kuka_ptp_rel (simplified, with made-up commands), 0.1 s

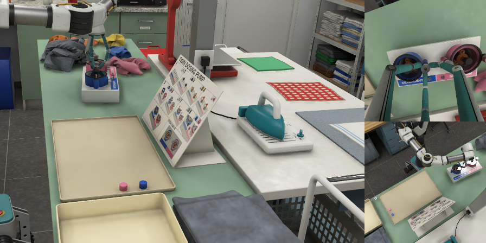R joints 85 10 -84 70 -97 92 -156, 562 88 128, 0 0 -100, 81 58 1, 23, tips 0 -18 200, 15 9 200, -16 9 201. Torso joints 414. Base. Camera 24 -1851 752, 42 82 -40, 90 -43 7

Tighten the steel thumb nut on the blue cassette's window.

GRIP(6.3)
SET_thumb({thumb_x 0.0, thumb_y 4.0, thumb_z -1.0})
SET_index({index_x -4.6, index_y -2.9, index_z -2.0})
SET_middle({middle_x 5.0, middle_y -3.0, middle_z -1.8})
